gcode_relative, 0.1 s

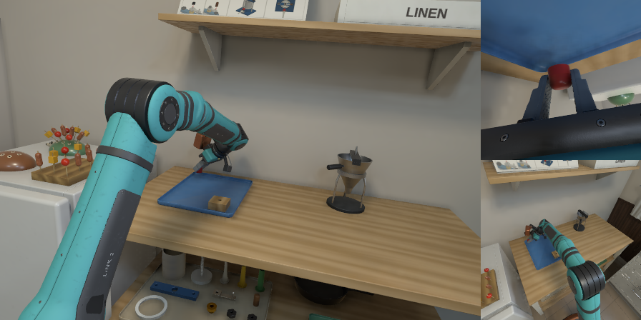R 929 154 52, 14 69 -71, -98 21 0, 27. Camera -147 -384 439, 91 31 -27, 34 -94 9

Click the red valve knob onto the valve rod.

G91 G1 X1.8 Y-20.0 Z11.1 A0.1 B0.4 C-3.0 S1.2
